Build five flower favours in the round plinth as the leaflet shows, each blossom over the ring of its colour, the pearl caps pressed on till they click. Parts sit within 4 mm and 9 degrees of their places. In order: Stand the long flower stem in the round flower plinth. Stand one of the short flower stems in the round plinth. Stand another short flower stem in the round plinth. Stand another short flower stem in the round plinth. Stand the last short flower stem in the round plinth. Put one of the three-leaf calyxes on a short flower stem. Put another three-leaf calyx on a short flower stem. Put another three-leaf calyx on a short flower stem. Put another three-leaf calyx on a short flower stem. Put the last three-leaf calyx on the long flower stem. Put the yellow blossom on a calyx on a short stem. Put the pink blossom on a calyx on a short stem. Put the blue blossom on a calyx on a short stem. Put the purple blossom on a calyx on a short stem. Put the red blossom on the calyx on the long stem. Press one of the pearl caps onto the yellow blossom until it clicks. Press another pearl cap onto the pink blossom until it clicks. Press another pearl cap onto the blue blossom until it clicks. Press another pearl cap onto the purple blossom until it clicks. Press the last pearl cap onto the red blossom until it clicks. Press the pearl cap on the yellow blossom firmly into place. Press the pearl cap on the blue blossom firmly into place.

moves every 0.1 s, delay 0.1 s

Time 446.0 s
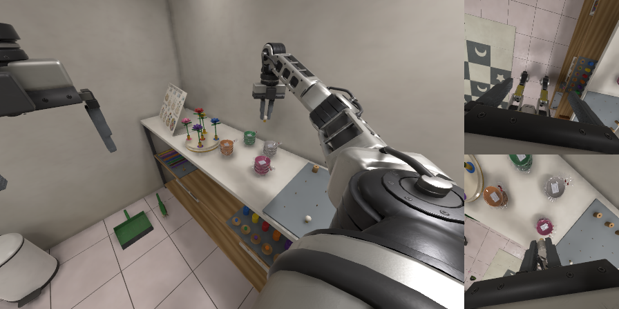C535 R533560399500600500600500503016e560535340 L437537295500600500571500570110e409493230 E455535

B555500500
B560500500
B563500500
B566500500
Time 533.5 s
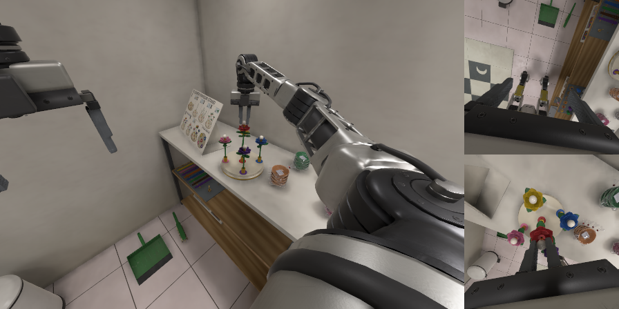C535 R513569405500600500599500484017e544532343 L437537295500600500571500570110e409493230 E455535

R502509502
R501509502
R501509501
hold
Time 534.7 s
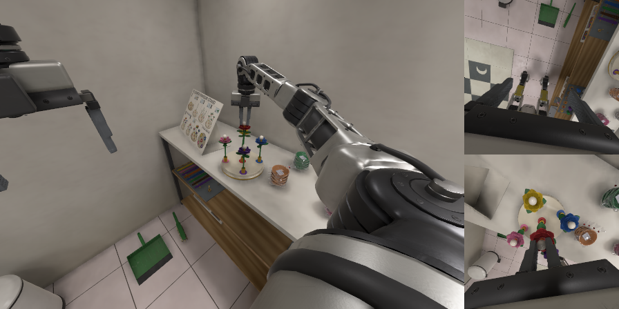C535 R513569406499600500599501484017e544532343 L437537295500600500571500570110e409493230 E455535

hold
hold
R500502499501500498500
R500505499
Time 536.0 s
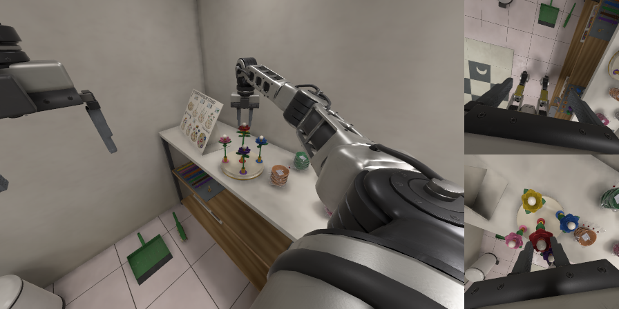C535 R513571406501600501599499484034e544533343 L437537295500600500571500570110e409493230 E455535

R499484499501500500500
R499474496505500499500
R499468493509500499536
R499470491512500499500
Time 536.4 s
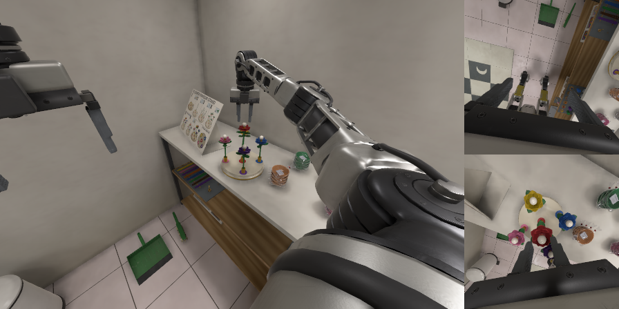C535 R513562405502600506599499484037e548530342 L437537295500600500571500570110e409493229 E455535

R499476489513500498500
R498482489513500498500
R498486490512500499500
R499490492509500499500
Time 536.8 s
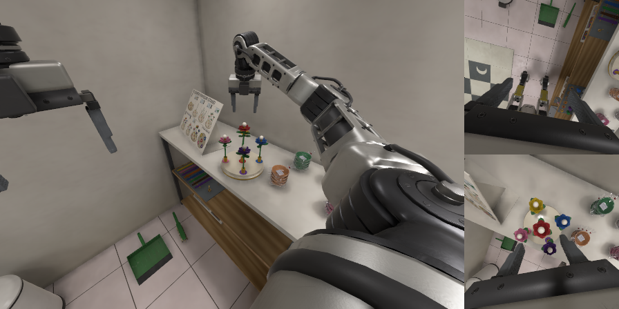C535 R512552400505596526599499484070e557530340 L437537295500600500571500570110e409493230 E455535

R500494495506500499500
R500497498
hold
hold
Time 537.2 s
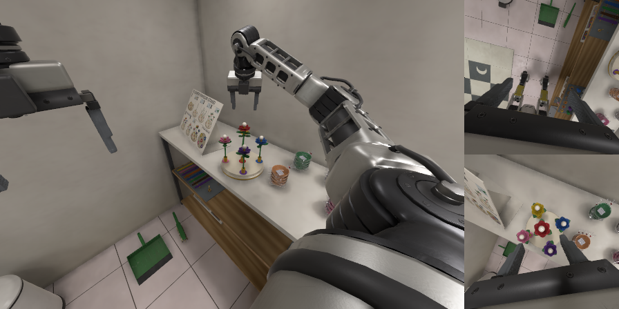C535 R512549398506594534599500484070e559530340 L437537295500600500571500570110e409493230 E455535

hold
hold
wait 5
R499494500
R500489500500500500464
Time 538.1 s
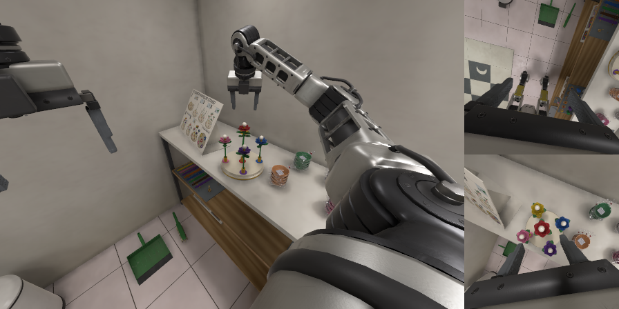C535 R512549398506594533599500484070e559530340 L437537295500600500571500570110e409493229 E455535

R500488500499500501500
R500491499
R499495499
hold
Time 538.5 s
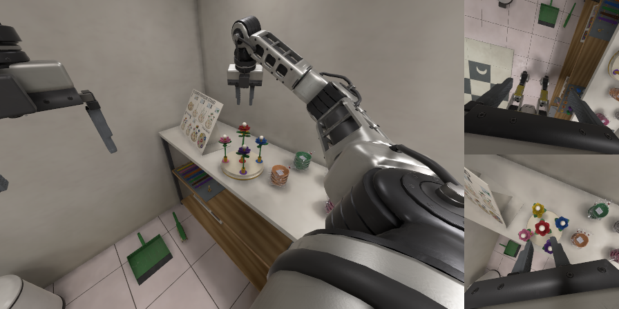C535 R512545398505595532599500484034e557528340 L437537295500600500571500570110e409493230 E455535

hold
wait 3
B502500500
B511500500
B524500500
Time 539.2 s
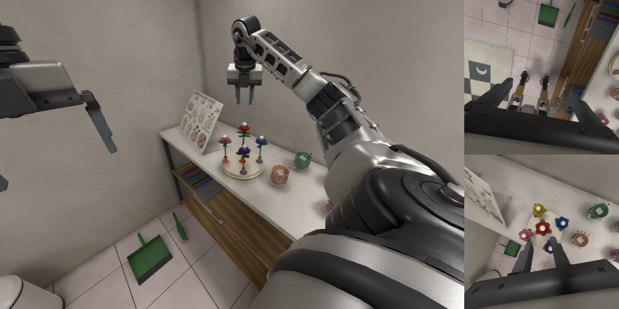C534 R511544398505594533599501484034e557528341 L437537295500600500571500570110e409493230 E455535

R498501502499500500500 B536500500
B546500499
B554500499
B560500500
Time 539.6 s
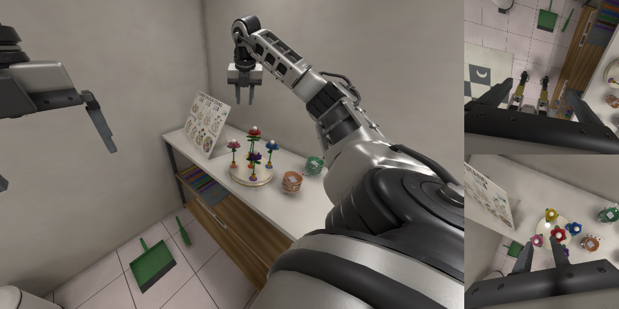C535 R511544398504595532599501484034e557528341 L437537295500600500571500570110e409493230 E455535

B563500500
B563500499
B560500499
B554500500
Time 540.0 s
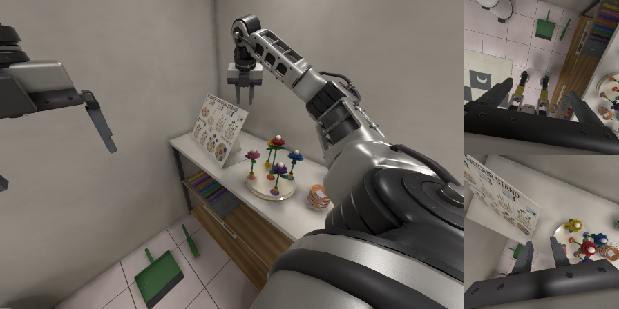C535 R512544398505595532599500484034e557528340 L437537295500600500571500570110e409493229 E455535

B547500500
B538500500
B527500499
B515500500
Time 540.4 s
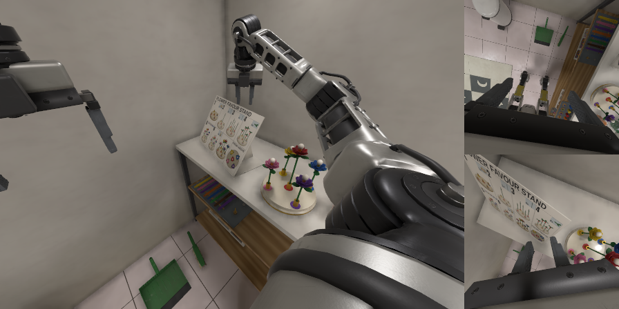C535 R512545398505595531599500484034e557528340 L437537295500600500571500570110e410493229 E455535

hold
hold
hold
hold
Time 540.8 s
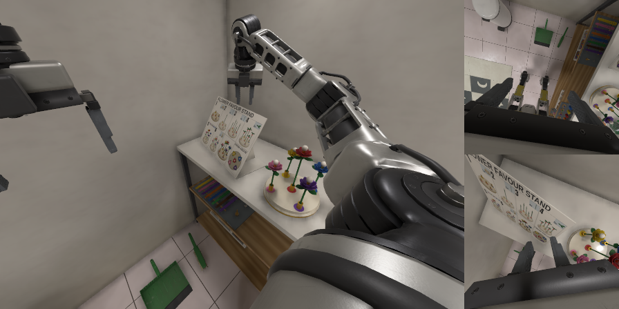C535 R512544398505595532599501484034e557528340 L437537295500600500571500570110e409493230 E455535

hold
hold
hold
R509504496498500501500
R519509493497500501500
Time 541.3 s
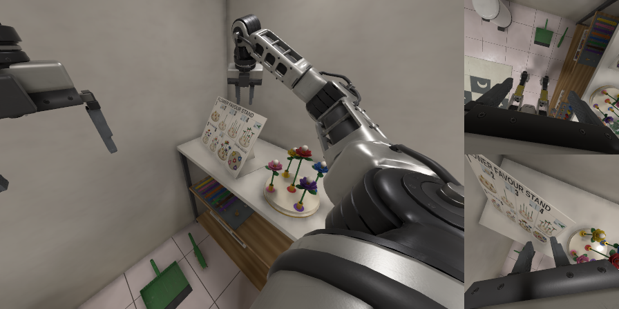C535 R512545398504595531599501484034e558529340 L437537295500600500571500570110e409493230 E455535

R531514489495500502500
R539518485493499503500
R543520483493499503500
R544520483492500503500
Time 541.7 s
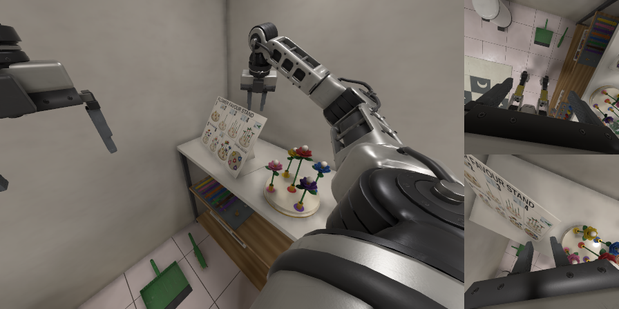C535 R526551392501597524599503485034e574532333 L437537295500600500571500570110e409493229 E455535

R543520483492500503500
R542520484492500503500
R541521484493500503500
R539522485493499503500
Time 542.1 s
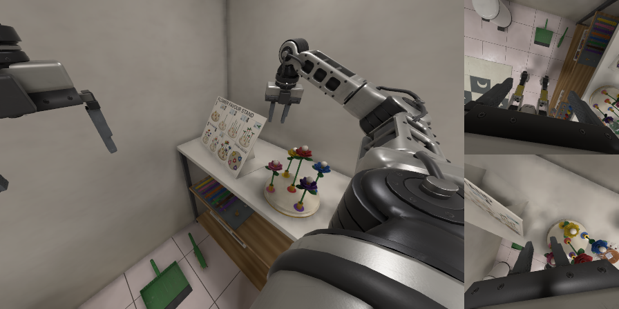C535 R545560385496599512599506484034e588533322 L437537295500600500571500570110e409493230 E455535

R535522486494499502500
R531523488495500502500
R522523492496500501500
R513521496
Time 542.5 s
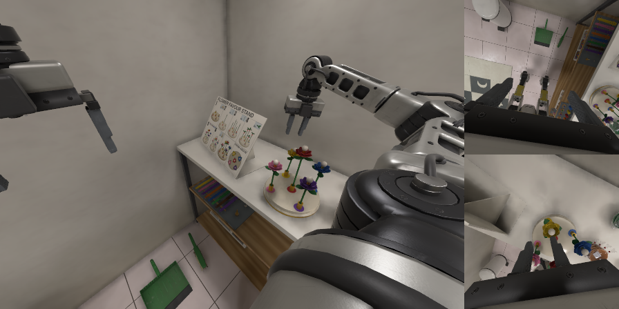C535 R560571379493600504598508485034e596531313 L437537295500600500571500570110e409493230 E455535

R505516498499500500500e503502497
R501511499e501503499
R500507500
R500505500
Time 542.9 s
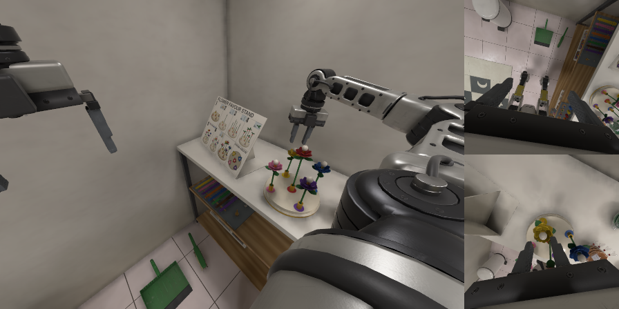C535 R562577378492600502599508485034e597532312 L437537295500600500571500570110e409493230 E455535

hold
R500501500
R500501500
hold
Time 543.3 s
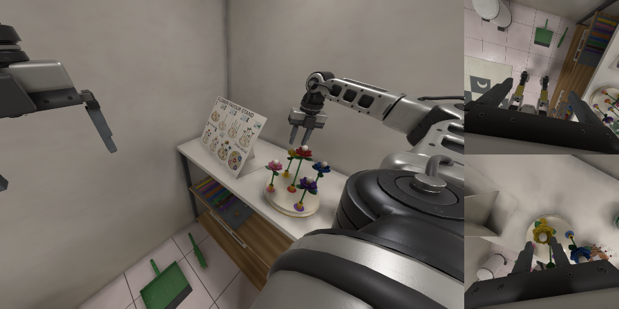C535 R562578378492600503598508485034e597532312 L437537295500600500571500570110e409493230 E455535

hold
R500507501
R501514501500500501500
R501516501
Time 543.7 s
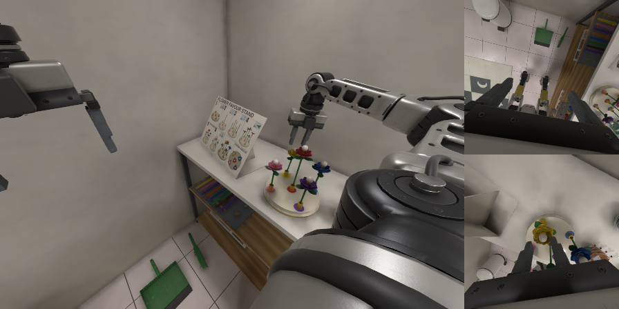C535 R562580378492600503598508485034e597532312 L437537295500600500571500570110e409493230 E455535

R500514500
R500509500
R500504500
hold
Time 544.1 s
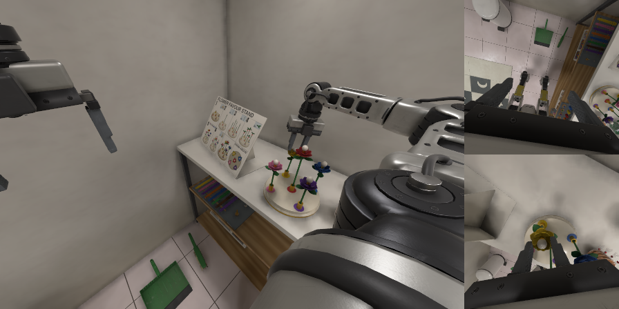C535 R562585378492600502598509485034e597532312 L437537295500600500571500570110e409493230 E455535

hold
R500500500500500500466
hold
hold
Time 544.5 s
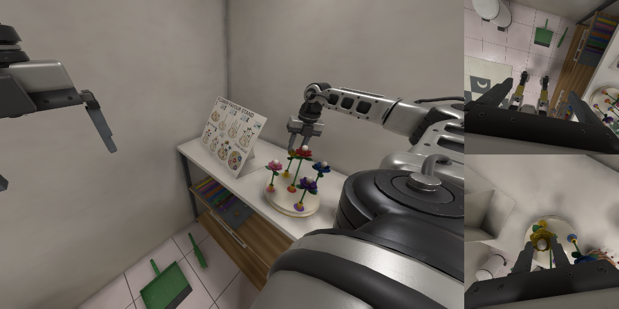C535 R562585378492600503598509485018e597532312 L437537295500600500571500570110e409493230 E455535

hold
hold
R498499501499500498500
R496498501499500496500
R495498502499500495500
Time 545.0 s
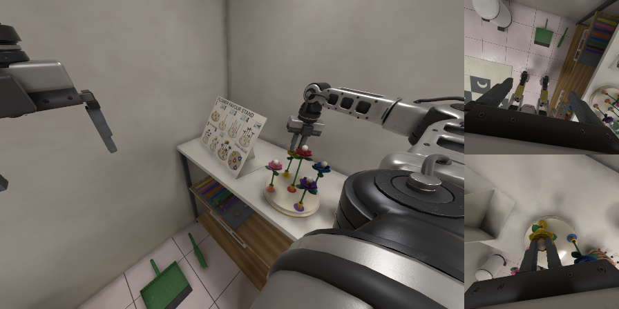C535 R562585379494600502599507484017e596532313 L437537295500600500571500570110e409493230 E455535

R494498502499500494500
hold
R498500500499500499500
R500500500
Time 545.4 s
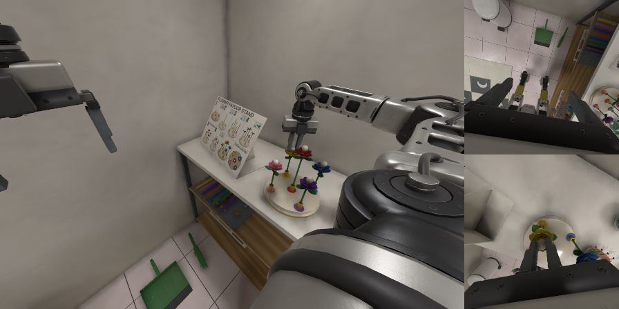C535 R560585379500600500599500484017e594532316 L437537295500600500571500570110e409493229 E455535

hold
hold
hold
R499501500500500501500
R499502500501500502500
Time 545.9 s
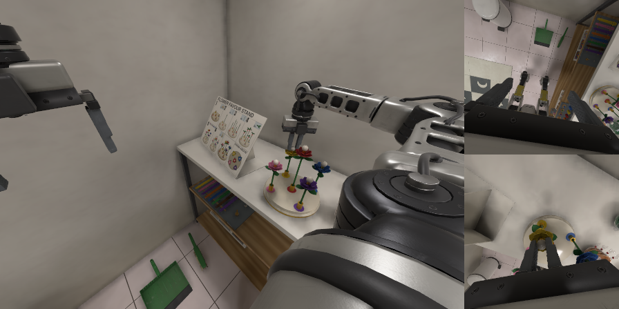C535 R560585379500600500599500484017e594532316 L437537295500600500571500570110e409493230 E455535

hold
hold
R499501500
R499501500500500501517
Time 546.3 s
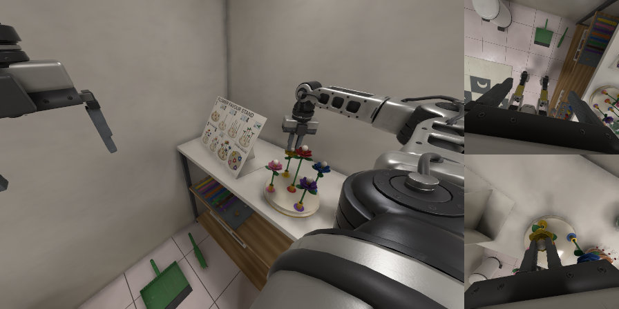C535 R560585379498600501599502484017e595532315 L437537295500600500571500570110e409493230 E455535

hold
R500500500
R501500500500500500500
R500498500
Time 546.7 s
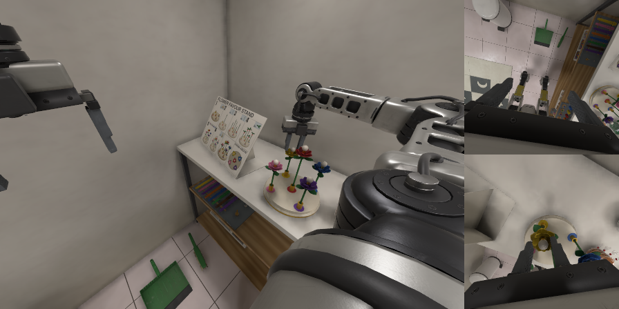C535 R559585379498600501599502484034e595532315 L437537295500600500571500570110e409493230 E455535

R500491500
R501482499
R503470496
R507463492500500499500
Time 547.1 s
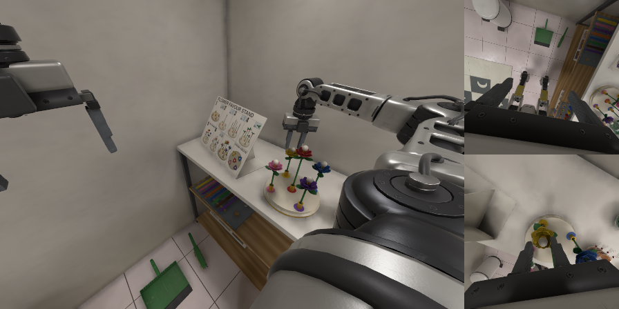C535 R560580379498600501599502485034e595532315 L437537295500600500571500570110e409493229 E455535

R515468483501500498500e510500487
R523477473502500498500e518501475
R528489468502500498500e522499465
R529500466502500498500e522491458
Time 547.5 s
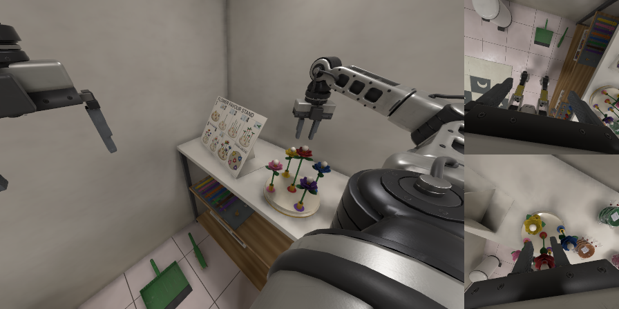C535 R568567370500600503599500484034e602532305 L437537295500600500571500570110e409493230 E455535

R527508468502500498500e519490457
R523512473502500498500
R515516482
R508518492500500499500
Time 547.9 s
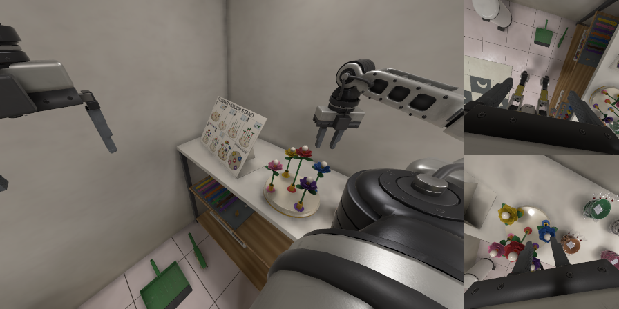C535 R578571357503600507599498484034e608529289 L437537295500600500571500570110e409493230 E455535

R503515498
R500510499
R500507500
R500505500
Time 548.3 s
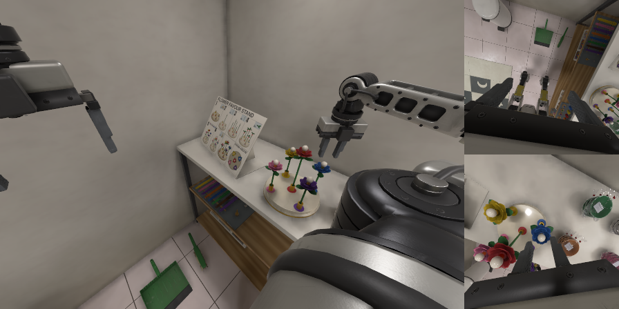C535 R579577355504600507599497484034e608529287 L437537295500600500571500570110e409493230 E455535

R500503500
hold
R500501500
hold
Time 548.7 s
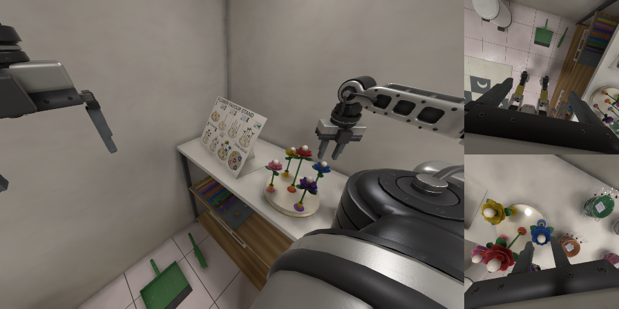C535 R580578355504600507599497484034e608529287 L437537295500600500571500570110e409493230 E455535

R500500500
hold
hold
R500507500
R500514500
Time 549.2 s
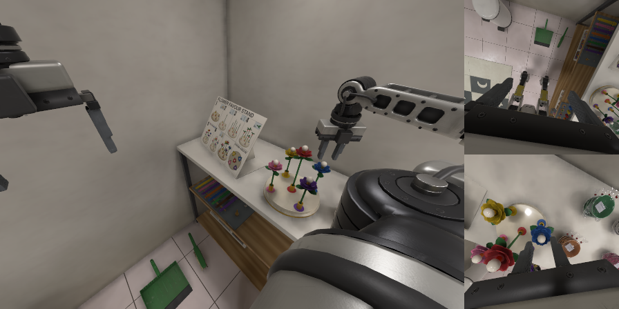C535 R580579355504600506599497484034e609529287 L437537295500600500571500570110e409493230 E455535

R500516500
R501514500e501504498
R501509500
R500504500
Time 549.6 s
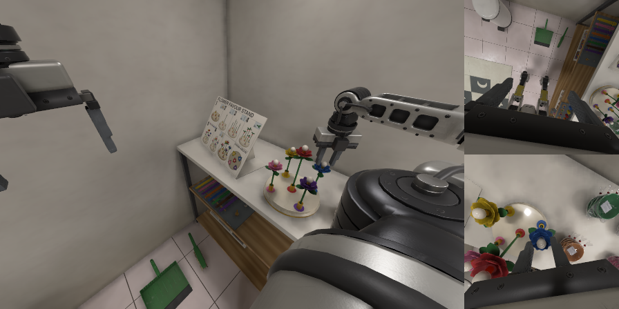C535 R580585355504600507599497484034e609530287 L437537295500600500571500570110e409493229 E455535

hold
hold
R500500500500500500466
hold
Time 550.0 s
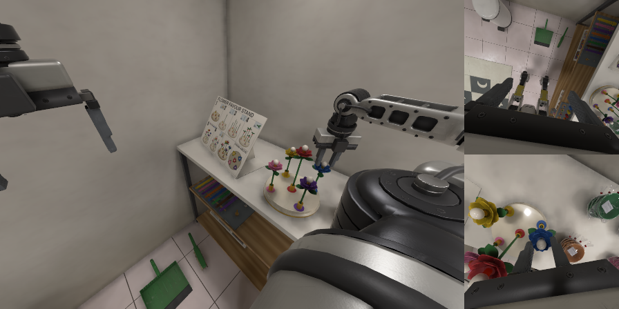C535 R580585355504600506599497484029e609530287 L437537295500600500571500570110e409493230 E455535

hold
hold
hold
R501499502499500501500
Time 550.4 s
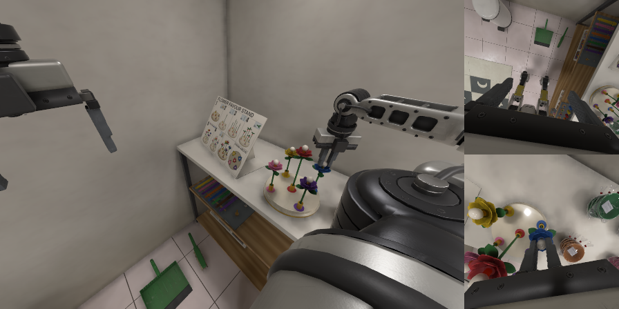C535 R580585355504600506599497484016e609530287 L437537295500600500571500570110e409493230 E455535

R501498503497500502500
R502498504496500503500
R502498505495500503500
R502499503
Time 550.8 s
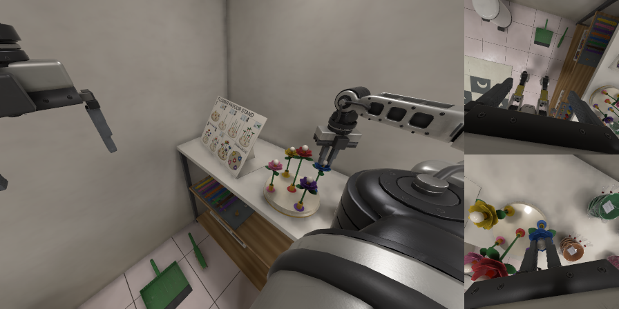C535 R581584357500600501599500484016e608530290 L437537295500600500571500570110e409493230 E455535

hold
R500500500
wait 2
R500501500500500501500
R499502500500500502500
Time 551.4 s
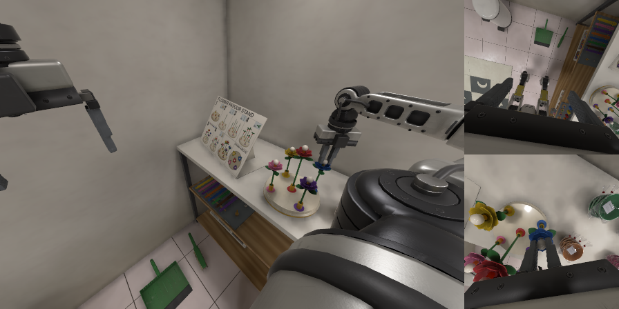C535 R581584357500600500599500485016e608530290 L437537295500600500571500570110e409493229 E455535

R499502500
hold
R499501500
R499501500500500501518
